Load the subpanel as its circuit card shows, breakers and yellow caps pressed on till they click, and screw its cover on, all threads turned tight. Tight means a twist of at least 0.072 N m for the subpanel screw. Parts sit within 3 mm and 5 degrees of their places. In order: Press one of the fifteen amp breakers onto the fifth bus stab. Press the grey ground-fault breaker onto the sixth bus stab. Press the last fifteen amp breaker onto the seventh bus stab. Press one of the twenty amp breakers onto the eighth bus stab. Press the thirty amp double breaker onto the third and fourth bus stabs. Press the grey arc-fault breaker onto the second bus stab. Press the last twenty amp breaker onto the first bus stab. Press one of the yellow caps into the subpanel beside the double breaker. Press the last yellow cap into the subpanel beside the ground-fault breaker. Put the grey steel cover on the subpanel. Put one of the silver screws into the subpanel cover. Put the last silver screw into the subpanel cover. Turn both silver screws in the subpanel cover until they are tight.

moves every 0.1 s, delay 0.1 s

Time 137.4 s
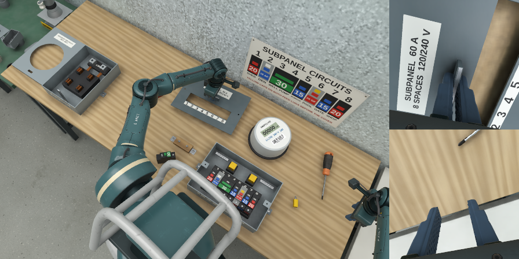C566 R636761287500600500565500576036e602697221 L521779417501600500453500412005e456714379

L503448490
L505459479
L507471465500501500500
L509484452e493493501
L511494443500502500500e495497500
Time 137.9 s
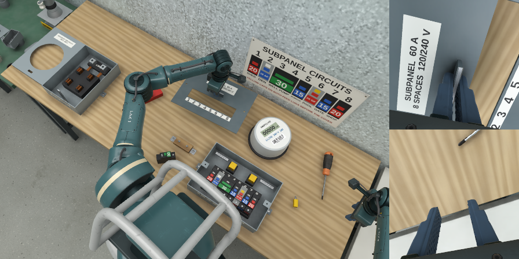C566 R636761287500600500565500576036e602697221 L524760403501600500452501412005e452707380

L512499439e501500500
L512499437499502500500e507499500
L512499437499502500500e513499499
L513499437499502500500e518499499
L513499437499502500500
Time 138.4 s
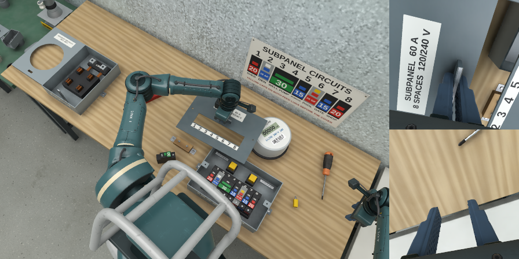C566 R636761287500600500565500576036e602697221 L531760370501600500450501413005e456707379

L512499438499502500500
L512498439499502500500
L512499439499502500500
L513499439500502500500
L512501442500502500500
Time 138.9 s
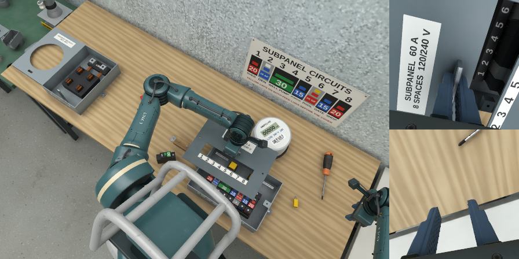C566 R636761287500600500565500576036e602697221 L538760338501600500447500415005e474708376

L509504451e534501486
L507507463499501500500e527502487
R500500500 L504508478499501500500e515504492
L502508490e507505496
L501504497e502502499
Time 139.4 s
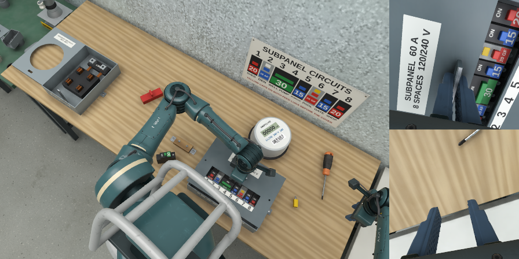C566 R636761287500600500565500576036e602697221 L542764321501600499446500416005e486710371

Le500501500
hold
hold
L499500499
L499501499
